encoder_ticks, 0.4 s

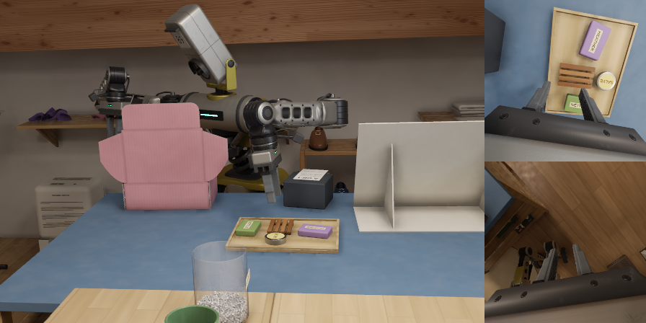R joints 94 83 -57 138 -69 109 -122, 275 -297 140, 16 -1 -99, -1 -100 1, 30. L joints 115 68 -107 84 -90 102 -55, 441 472 89, -4 16 -99, 93 36 2, 55. Torso joints 275. Base. Camera 1634 1267 537, -78 -58 -24, -59 81 -4
3113,2997,1404,3621,1259,3286,664,30,3352,2827,835,3004,1020,3204,1417,55,275,0,0,2048

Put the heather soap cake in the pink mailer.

3113,2997,1404,3621,1259,3286,664,30,3322,2825,839,2782,971,3169,1133,80,275,0,0,2048
